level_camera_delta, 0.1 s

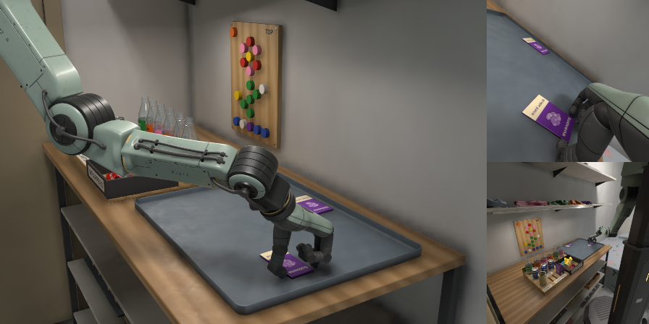R 104 510 906, -2 100 3, 85 0 53, 38, tips 20 17 138, 20 96 140, 8 52 89, -13 49 79. Base. Camera 523, 0 31 95, 100 0 0

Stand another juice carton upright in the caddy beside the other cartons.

R500507501500500500497t502503495i501497494m500500500r500500500 B500500500
